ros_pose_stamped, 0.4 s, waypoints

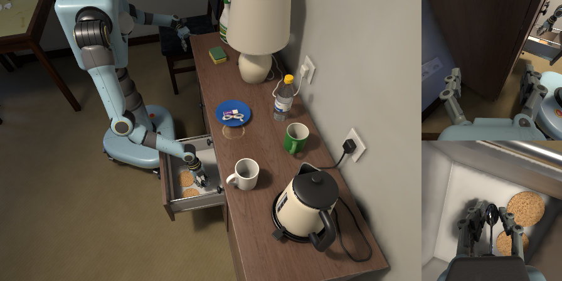R 347 -539 409, 20 -28 -94, -92 -37 -9, 27. L 447 344 615, 45 -84 -31, -87 -48 5, 104. Camera 342 -1164 1661, 6 58 -81, 98 -18 -6
right_pose: {position: {x: 0.3466, y: -0.5391, z: 0.4089}, orientation: {x: 0.812, y: -0.556, z: 0.166, w: 0.059}}
right_gripper: {position: 0.0273}
left_pose: {position: {x: 0.4474, y: 0.3444, z: 0.6148}, orientation: {x: 0.704, y: -0.397, z: 0.496, w: 0.318}}
left_gripper: {position: 0.1040}

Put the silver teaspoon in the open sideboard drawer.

right_pose: {position: {x: 0.3481, y: -0.5395, z: 0.3999}, orientation: {x: 0.812, y: -0.556, z: 0.166, w: 0.059}}
right_gripper: {position: 0.0178}
left_pose: {position: {x: 0.4479, y: 0.3442, z: 0.6057}, orientation: {x: 0.704, y: -0.397, z: 0.496, w: 0.317}}
